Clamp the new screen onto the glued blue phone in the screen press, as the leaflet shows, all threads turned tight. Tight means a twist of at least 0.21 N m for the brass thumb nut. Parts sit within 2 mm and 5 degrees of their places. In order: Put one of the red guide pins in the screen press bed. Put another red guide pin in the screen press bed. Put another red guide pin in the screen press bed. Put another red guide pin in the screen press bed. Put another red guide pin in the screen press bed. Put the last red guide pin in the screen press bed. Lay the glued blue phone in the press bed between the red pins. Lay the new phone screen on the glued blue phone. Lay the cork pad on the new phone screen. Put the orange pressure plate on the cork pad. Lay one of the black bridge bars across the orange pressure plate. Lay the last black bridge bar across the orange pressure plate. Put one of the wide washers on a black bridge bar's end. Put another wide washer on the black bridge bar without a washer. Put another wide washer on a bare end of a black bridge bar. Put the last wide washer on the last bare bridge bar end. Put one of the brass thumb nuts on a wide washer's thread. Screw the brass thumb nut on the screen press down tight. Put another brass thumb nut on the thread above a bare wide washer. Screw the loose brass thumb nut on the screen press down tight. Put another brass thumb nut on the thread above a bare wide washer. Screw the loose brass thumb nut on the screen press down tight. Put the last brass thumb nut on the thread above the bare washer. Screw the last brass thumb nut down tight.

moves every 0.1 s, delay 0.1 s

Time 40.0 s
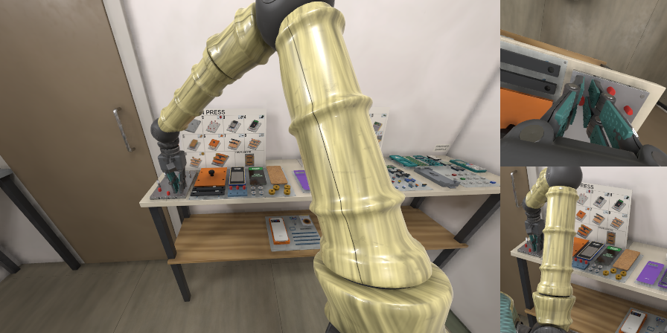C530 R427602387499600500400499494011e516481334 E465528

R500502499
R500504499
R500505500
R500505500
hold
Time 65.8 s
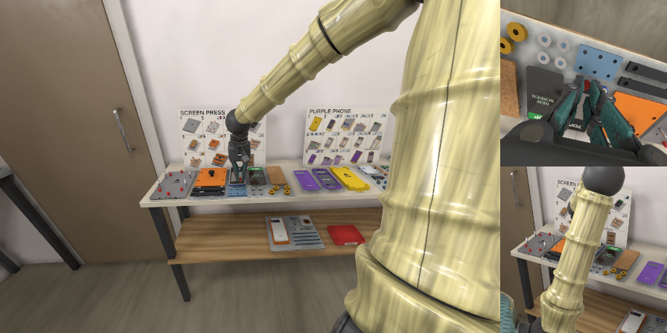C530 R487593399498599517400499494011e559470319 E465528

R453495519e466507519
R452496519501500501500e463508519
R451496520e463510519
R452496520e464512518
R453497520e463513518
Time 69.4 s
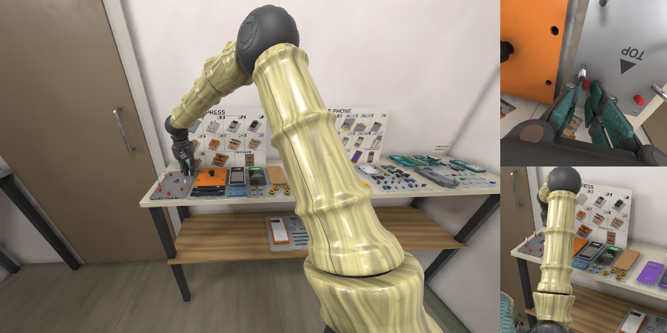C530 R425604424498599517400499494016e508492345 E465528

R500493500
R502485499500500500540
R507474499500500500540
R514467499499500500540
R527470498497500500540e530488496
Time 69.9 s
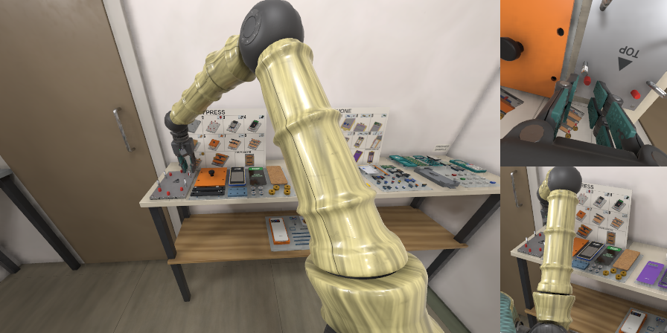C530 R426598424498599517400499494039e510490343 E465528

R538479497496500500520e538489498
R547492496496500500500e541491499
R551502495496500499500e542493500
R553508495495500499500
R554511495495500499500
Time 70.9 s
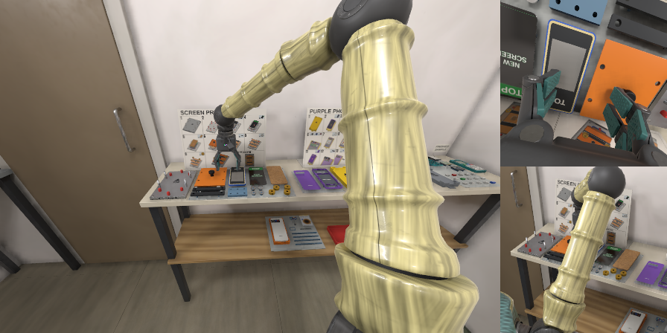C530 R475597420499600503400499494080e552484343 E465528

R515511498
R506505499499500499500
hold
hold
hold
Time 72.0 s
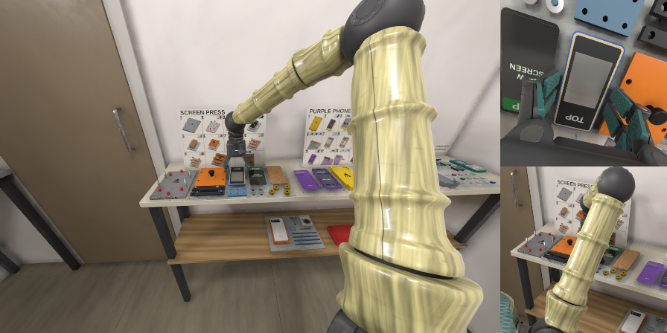C530 R483602420499600500400499494080e557486344 E465528

R500502500
R500503500
R499505499
R499507499
R500506500
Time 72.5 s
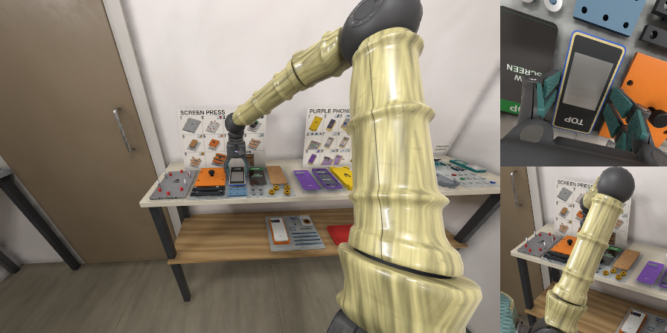C530 R483604419499600500400499494080e557486344 E465528

R500504500
hold
hold
R500500500501500500492
R500500500
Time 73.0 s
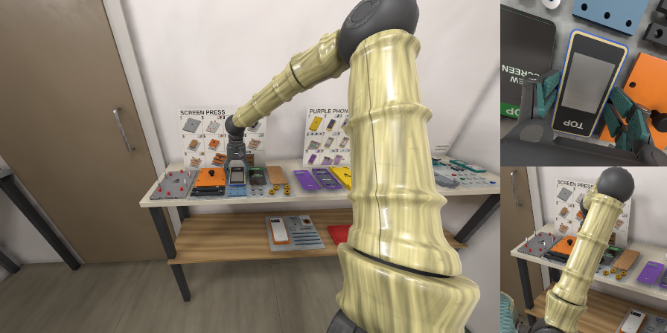C530 R483606419499600500400499494080e556487345 E465528

hold
hold
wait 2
R499493500
R497485499
R489476497
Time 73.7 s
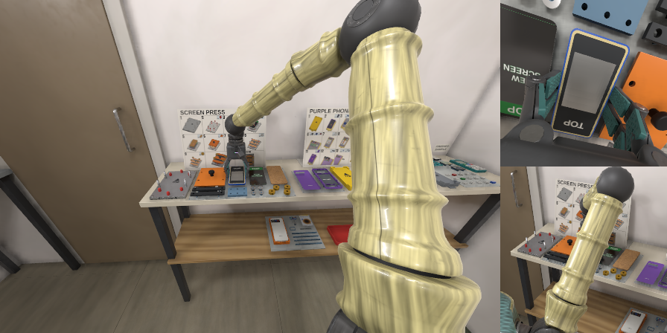C530 R483604420499600501400499494076e556486344 E465528

R479470495e492493493
R465472492e482494495
R455478491
R448485489
R445489488
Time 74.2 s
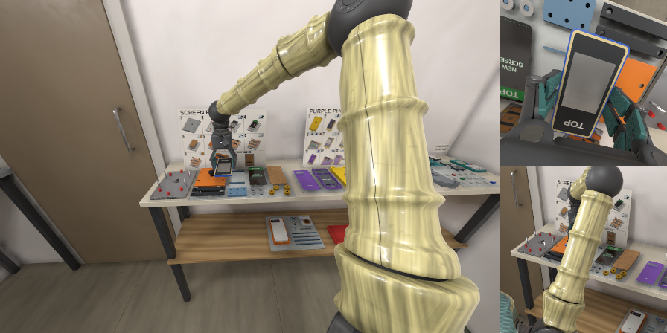C530 R466591416499600501400499494076e548483341 E465528

R445494488e462502501
R445495489e462504502
R446497489e461505501
R445498488e460507500
R447502489e460509501
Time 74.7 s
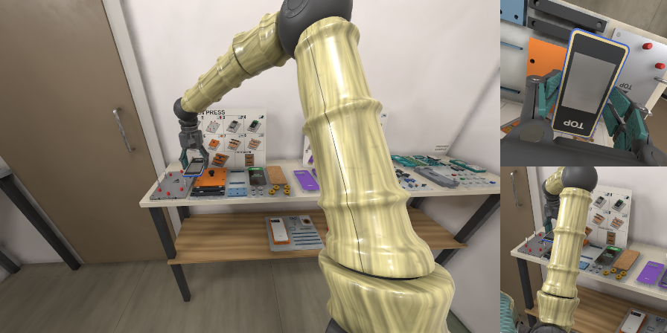C530 R437589410499600500400499494076e526484341 E465528

R450508490e461511502
R461518492e468512504
R474526494e476513505
R487525497e486510506
R495518499
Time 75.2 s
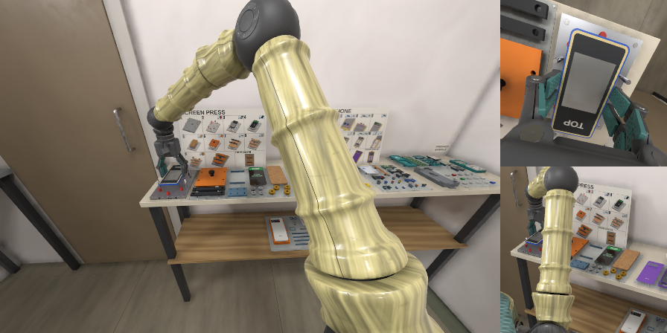C530 R416597405499600500400499494076e507489342 E465528

R499508499
hold
R501499500
hold
hold
hold
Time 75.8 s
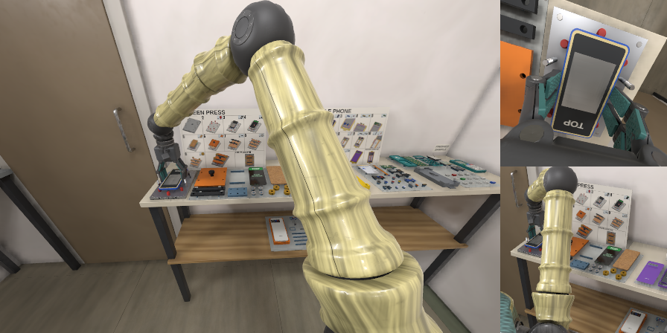C530 R415601405499600500400499494076e505491343 E465528

R500500500
R500502500
R500503500
R500502500
R500501500
R500501499
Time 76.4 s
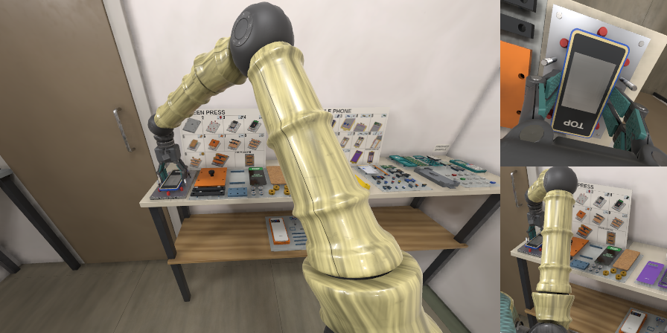C530 R415602405499600500400499494076e505492343 E465528

R500502499
hold
R500502500
R500503500
R500505500
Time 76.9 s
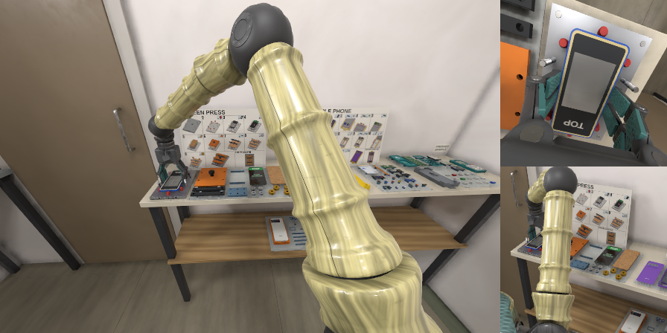C530 R415603405499600500400499494076e505492344 E465528

R500505499
R500505499
R500503500
R500501500
R500499500
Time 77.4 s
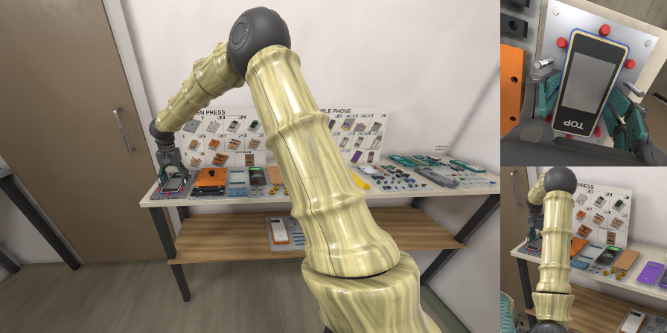C530 R415606405499600500400499494076e504493344 E465528

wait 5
R500500499500500500510
R500500500500500500505
hold
hold
R500498499
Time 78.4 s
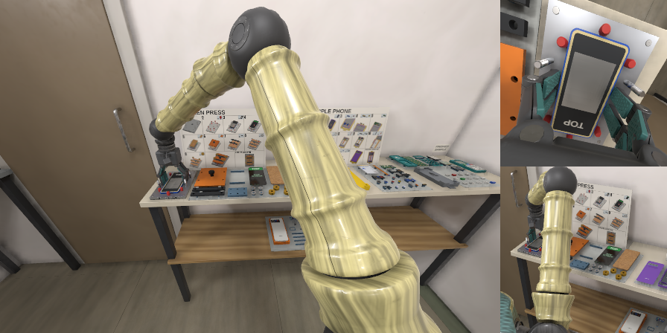C530 R415606405499600500400499494081e504493344 E465528

R500492499
R501484500
R505473501
R510468501
R520470503
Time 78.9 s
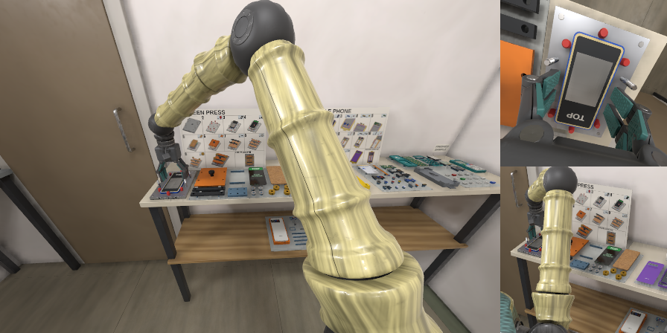C530 R416601405499600500400499494081e506490342 E465528

R531479505
R543490508e537490500
R550498508e541492503
R553502509e541493502
R553504508e539495500
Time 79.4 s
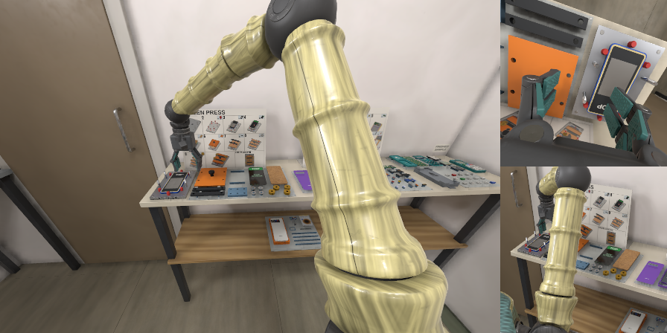C530 R435590409498600501400498494081e523484341 E465528

R553506508e538497500
R553506509e538498500
R553507509e538499500
R553508508
R554509508
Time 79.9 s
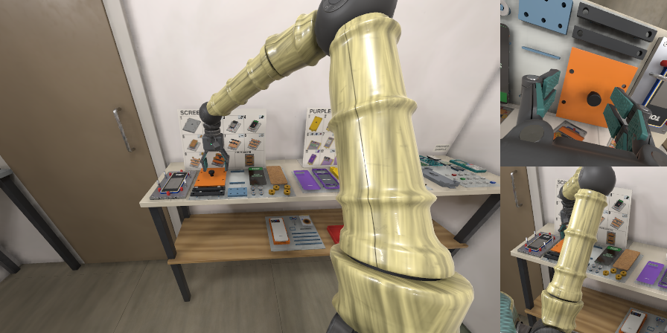C530 R464593414498600501400498494081e545482341 E465528

R553510509
R552511509e536505500
R551512508e536507500
R550512508e533507499
R543511507
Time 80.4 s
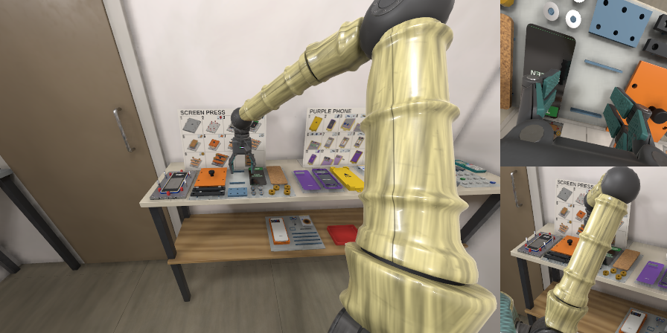C530 R492599419498600501400498494081e565484340 E465528

R530508505
R517505503
R506502501
hold
hold
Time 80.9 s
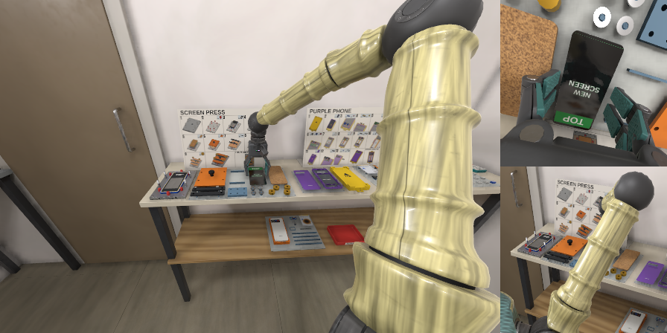C530 R507603421498600501400498494081e574486339 E465528

R500501499
R500504499
R500506500
R499506500
R499505500
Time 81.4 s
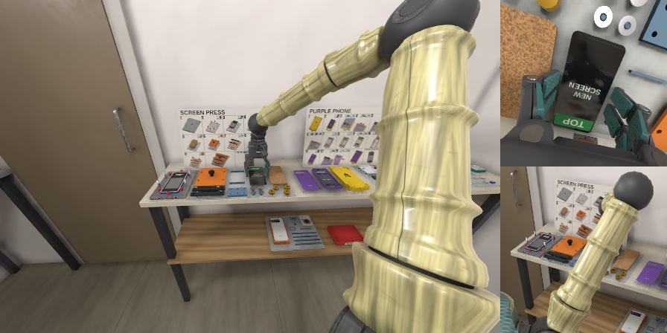C530 R507605421499600501400499494081e573487340 E465528

R500503499
hold
hold
R499500500499500500492
hold
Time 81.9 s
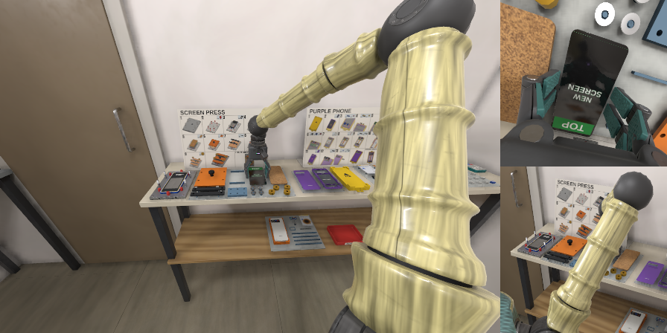C530 R507606421499600501400499494081e573487341 E465528

R500500500
hold
hold
R500500499500500500497
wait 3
R499494500
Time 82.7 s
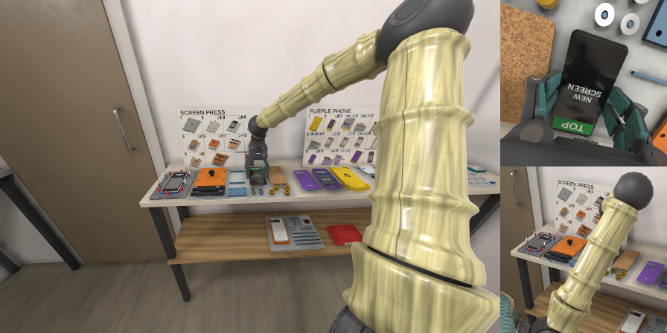C530 R507606421499600500400499494075e573487341 E465528

R497487500e501497496
R487480498e496494495
R476476496e488492495
R462478493e477492497
R452484492e469493500
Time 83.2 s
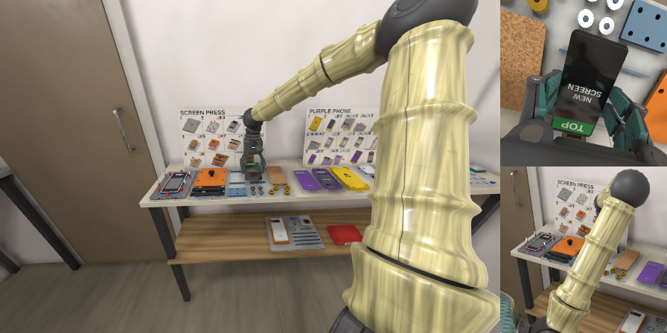C530 R500598420499600500400499494075e571485339 E465528

R448487491e465494502
R446488491e464495502
R446488490e464497501
R445490490e463498502
R445492491e462500502
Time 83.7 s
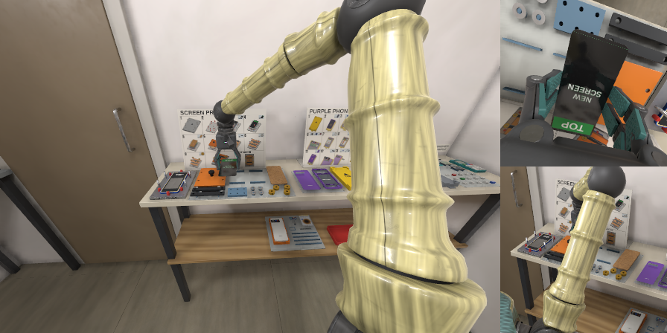C530 R471591415499600500400499494075e552482339 E465528

R445493491e461501502
R445495490e461503502
R444495490e460504501
R444497490e460506501
R446499491e460508501
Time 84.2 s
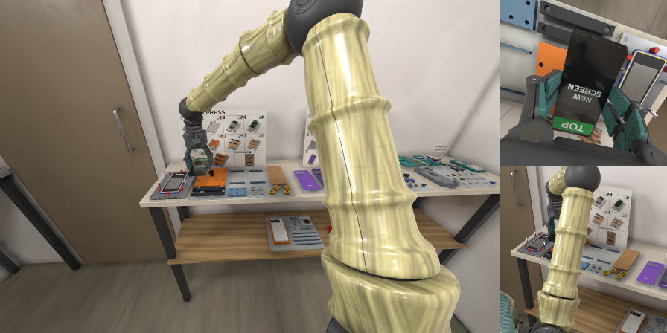C530 R441588410499600500400499494075e529483340 E465528

R449504491e461510502
R453510492e463512503
R463521494e469514505
R476529496e477514507
R489526498e487510507
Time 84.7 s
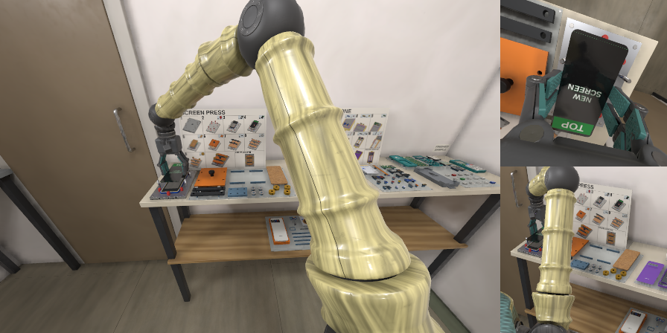C530 R417595405499600499400499494075e509488341 E465528

R497518499e494506505
R500508500e499502502
R501503500e500501501
Re501500500
hold
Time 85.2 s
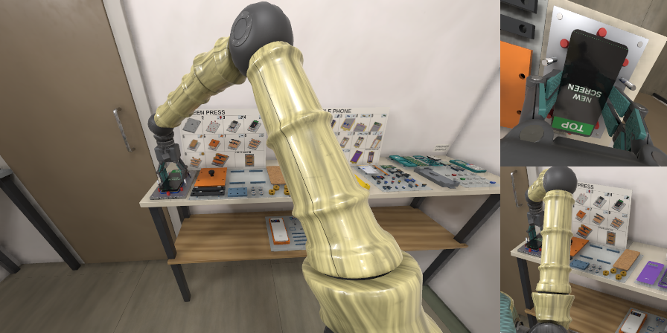C530 R415602405499600499400499494075e505492343 E465528

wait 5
R500500500
R500502500
R500503500
R500503500
R500502500
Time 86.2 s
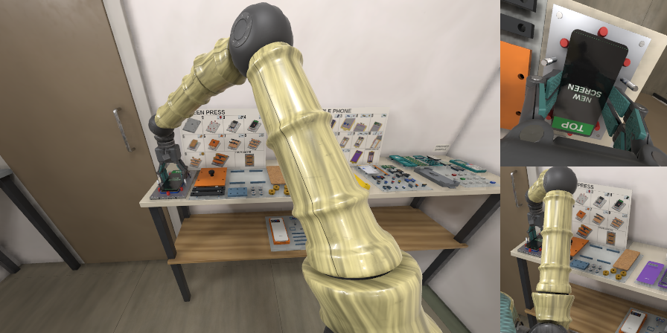C530 R415602405499600499400499494075e505492343 E465528

R500502499
R500502499
hold
R500502500
R500504500
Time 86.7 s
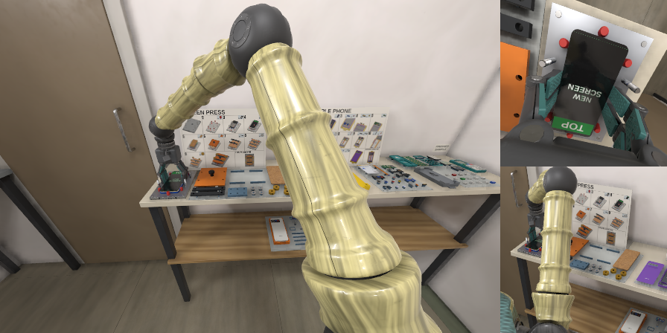C530 R415603405499600499400499494075e504492344 E465528

R500504500
R500500500
hold
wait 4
R500499499500500500510
R500500499500500500506
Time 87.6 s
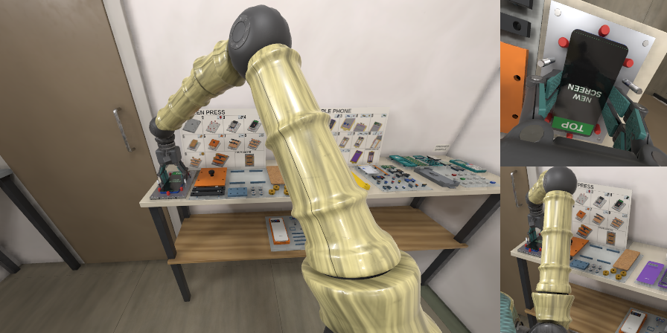C530 R415604405499600500400499494075e504492344 E465528

R500500500
hold
hold
R500495499
R501490499
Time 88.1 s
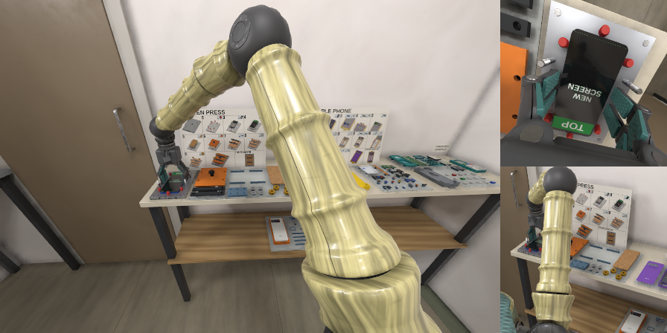C530 R415604405499600499400499494081e504492344 E465528

R503480500
R507471501
R516470503
R526476504
R537486505e531489497
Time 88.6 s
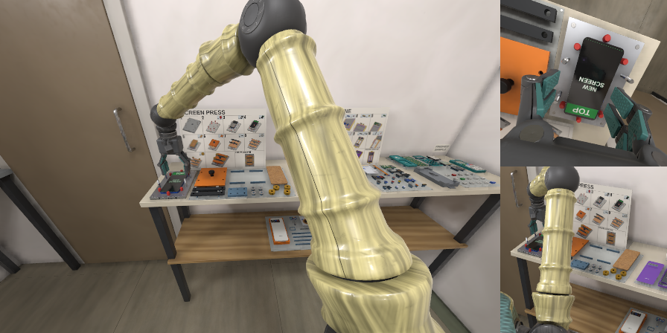C530 R421592406498600500400498494081e509488341 E465528

R546495506500500499500e537490499
R552500507e539491500
R553503508e539493500
R552505508e539495500
R552506507e538496499
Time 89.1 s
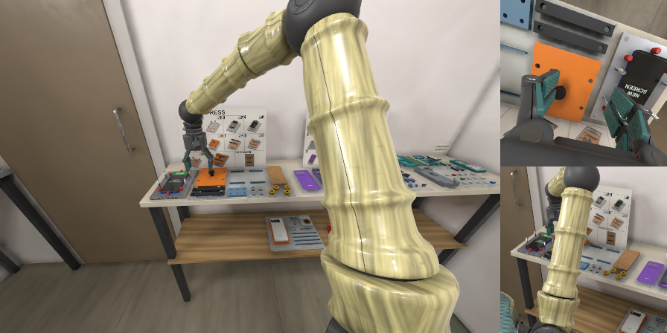C530 R446591410499600500400499494081e529483340 E465528

R553506507e538497498
R552506507e537499498
R552506507e537500498
R551507507e536501497
R552507508e535501497
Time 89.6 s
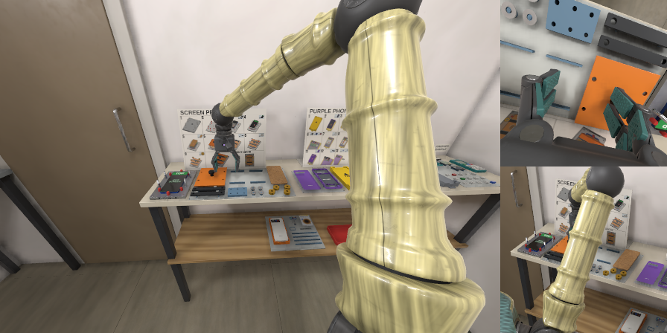C530 R475594414499600500400499494081e550482339 E465528

R552507507e535502496
R552507507e535504496
R551507507e534505495
R551507508e534506495
R551507508e533506494
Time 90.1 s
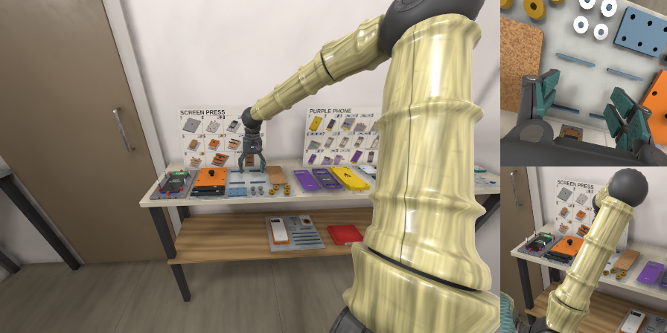C530 R503598418499600500400499494081e571484337 E465528

R551507507e532507494
R549506507e530507493
R539504505e523506494
R526503504e515504496
R514501502
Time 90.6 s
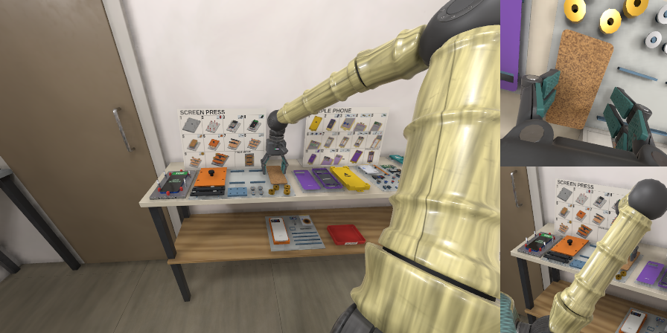C530 R528602422498600500400498494081e588488334 E465528

hold
hold
hold
hold
hold
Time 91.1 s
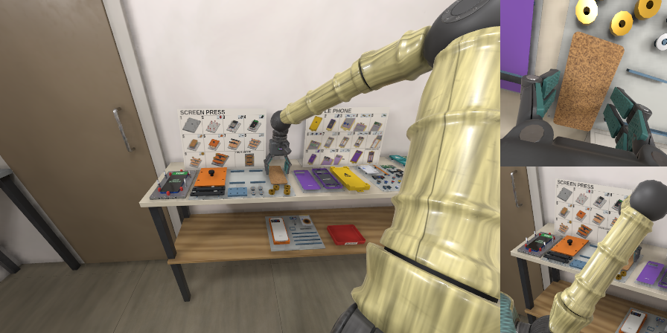C530 R530602423499600500400499494081e590488333 E465528

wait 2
R499501500
R499503500
R499506499
R500507499
R500506500
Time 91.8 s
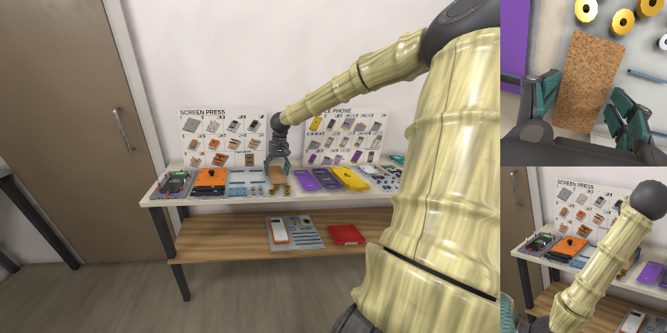C530 R530603422499600500400499494081e589488334 E465528

hold
R499501499
R499500499500500500490
hold
hold
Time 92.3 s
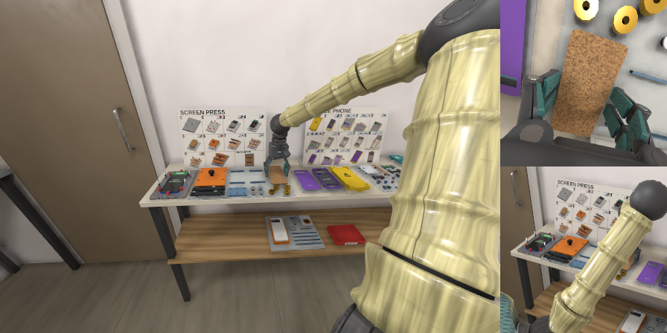C530 R530605423499600500400499494075e589489335 E465528

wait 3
R500494499
R497487499
R488481498
R477480497e490493497
R464484495e481492501
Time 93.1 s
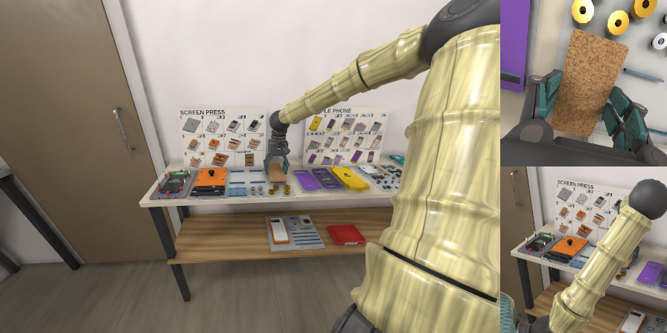C530 R528601422499600500400499494075e588487333 E465528

R453489493e472491504
R447492492e467492506
R445492492e466493506
R446492492e465494506
R446493492e465495505
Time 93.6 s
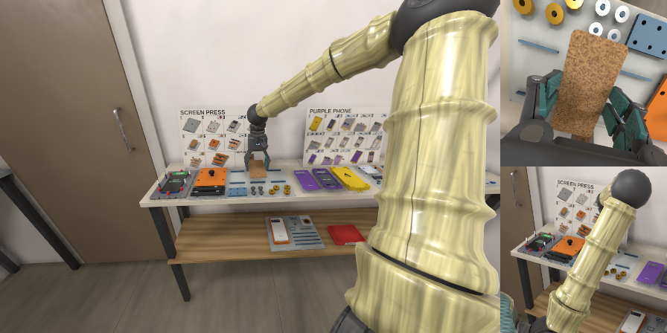C530 R504595419500600500400500494075e572483335 E465528

R446493492e464496504
R445493491e464497504
R445493492e463498504
R446493492e462499503
R445494492e462501503
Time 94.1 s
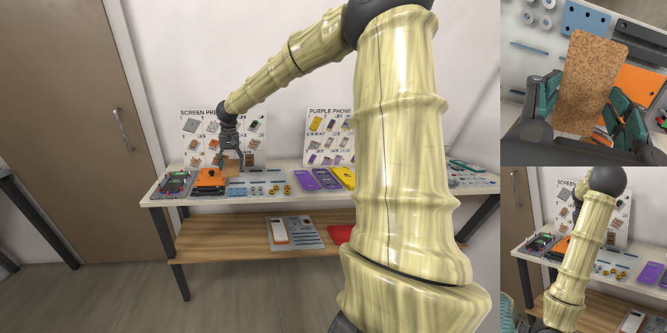C530 R474591414500600500400500494075e551481338 E465528

R446495492e462502503
R447495492e462503502
R446496492e461505501
R445497492e461507502
R446498492
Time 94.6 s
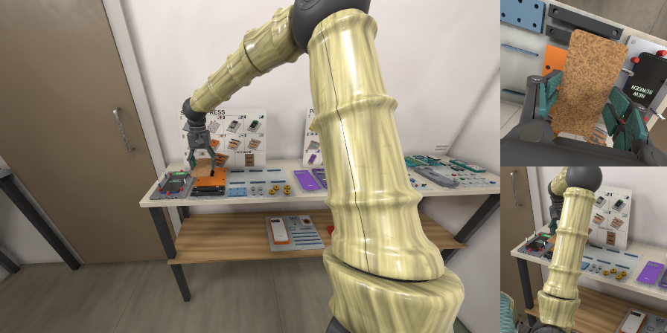C530 R445588410500600500400500494075e529482339 E465528

R448503492
R452509493
R463519495
R475527496
R487525498e488511508
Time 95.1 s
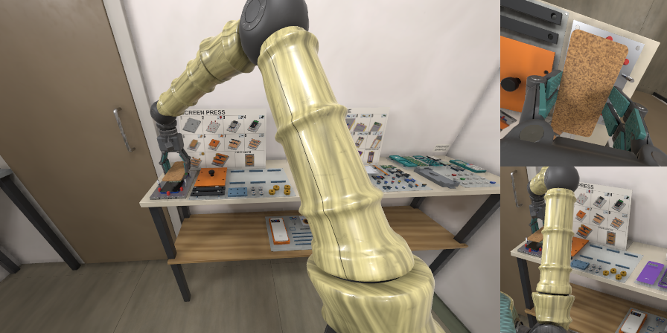C530 R419592406500600500400500494075e508488340 E465528

R495517499
R499508500
hold
hold
R501500500
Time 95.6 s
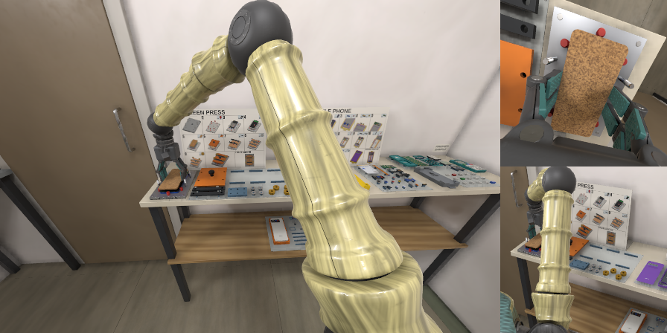C530 R415600405499600500400499494075e504491342 E465528

hold
hold
hold
R501500500
hold
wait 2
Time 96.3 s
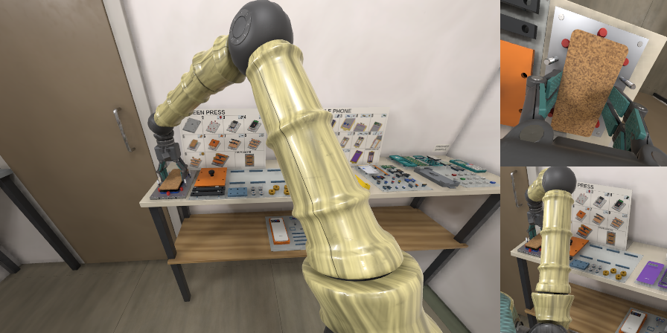C530 R415601405499600500400499494075e504491343 E465528

hold
R500502499
R500503499
R500503500
R500502500
R499502500
R499502500
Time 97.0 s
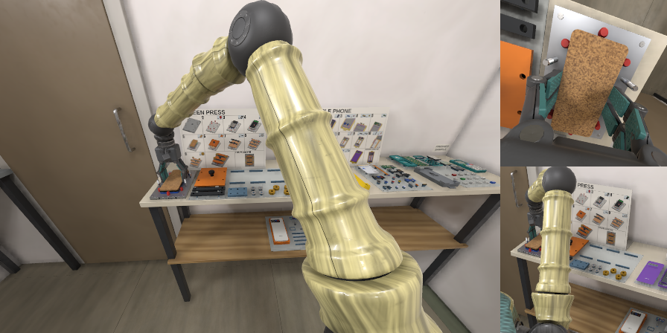C530 R415602405499600500400499494075e504491343 E465528

hold
R500502500
R500502499
R500502499
hold
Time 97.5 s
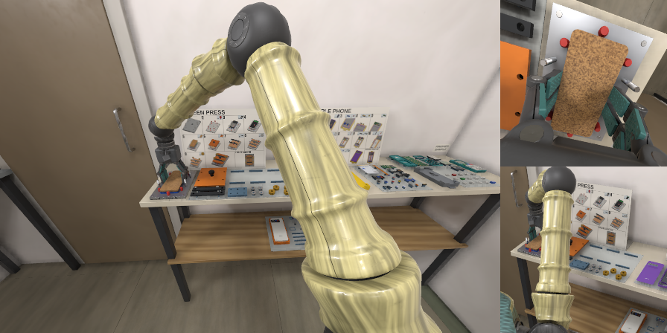C530 R415603405499600500400499494075e504492343 E465528

R500501500
hold
hold
R500501500500500500510
R500501500500500500506
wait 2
